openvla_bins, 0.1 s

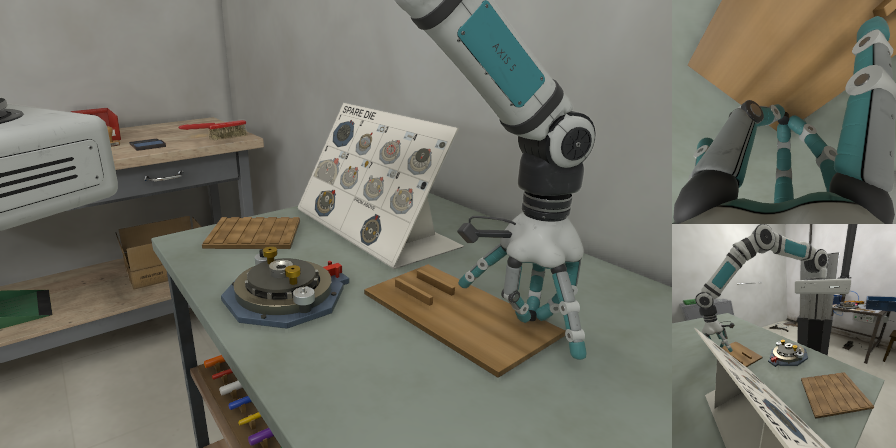R 282 124 729, 2 93 38, 88 -20 43, 10, tips 0 -13 146, 103 -34 137, 7 11 146, -8 11 146, -103 -34 137. Base. Camera 433, -3 -93 -37

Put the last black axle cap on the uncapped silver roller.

118 117 126 128 128 128 0 128 128 128 127 128 129 128 128 128 128 128 128 129 128 129 128 128 128
